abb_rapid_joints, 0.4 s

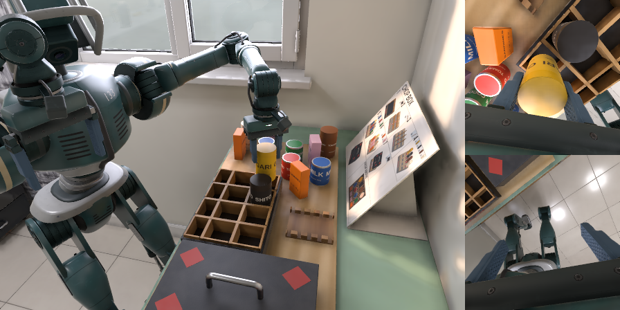R joints 143 44 -102 114 -45 99 -111, 314 -161 342, 0 0 -100, 0 -100 0, 110. L joints 118 62 -115 109 -78 86 5, 427 299 151, 1 0 -100, -63 -78 -1, 57. Torso joints 351. Base. Camera 832 -353 638, -53 66 -53, 80 60 -5
T_ROB_R: MoveAbsJ [143.0,44.2,-102.1,114.0,-45.5,98.5,-110.9], vmax, fine, tool0;
T_ROB_R: g_MoveTo 110.0;
T_ROB_L: MoveAbsJ [117.9,61.7,-114.6,109.3,-78.2,86.0,5.2], vmax, fine, tool0;
T_ROB_L: g_MoveTo 56.6;
Set_torso [350.8];
Set_base [0.0,0.0,0.0];

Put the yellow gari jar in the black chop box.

T_ROB_L: MoveAbsJ [117.0,61.9,-114.8,109.6,-79.0,85.1,5.4], vmax, fine, tool0;
T_ROB_L: g_MoveTo 46.2;
Set_base [-0.2,0.0,0.0];
